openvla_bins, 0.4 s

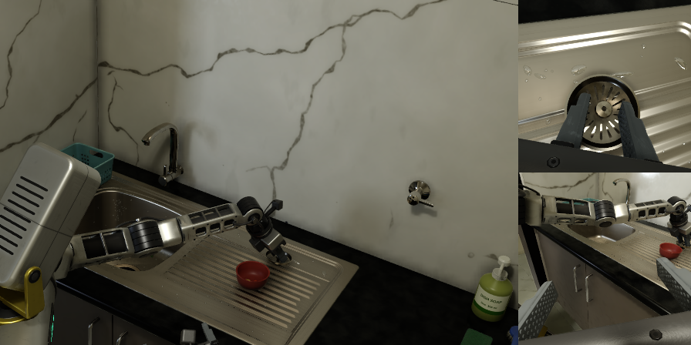R -160 325 1326, -29 -29 91, 93 -30 20, 110. L 55 234 1958, 39 63 67, 59 39 -71, 32. Camera 2021, 10 -87 -48

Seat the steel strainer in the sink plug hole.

128 128 128 128 128 128 255 129 128 129 128 128 128 24
